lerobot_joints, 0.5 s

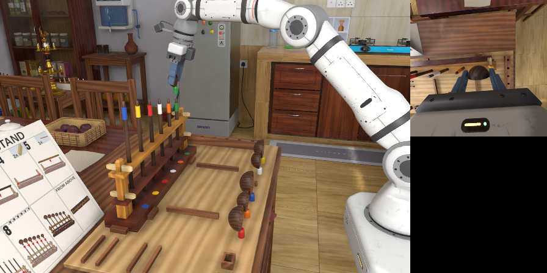R joints 27 40 50 6 77 -23, 701 -308 305, 25 -2 -97, -9 -100 0, 48. Torso joints 433. Base. Camera 393 785 542, 17 -92 -36, -98 -18 -1
{"j1.pos": 27.4, "j2.pos": 40.4, "j3.pos": 49.5, "j4.pos": 5.6, "j5.pos": 76.5, "j6.pos": -23.0, "grip.pos": 44, "t1.pos": 433.2, "forward.pos": 0.0, "left.pos": 0.0, "turn_left.pos": 0.0}

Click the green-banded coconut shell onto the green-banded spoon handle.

{"j1.pos": 27.2, "j2.pos": 39.4, "j3.pos": 53.4, "j4.pos": 4.5, "j5.pos": 72.6, "j6.pos": -22.5, "grip.pos": 35, "t1.pos": 433.2, "forward.pos": 0.3, "left.pos": 0.0, "turn_left.pos": 0.0}
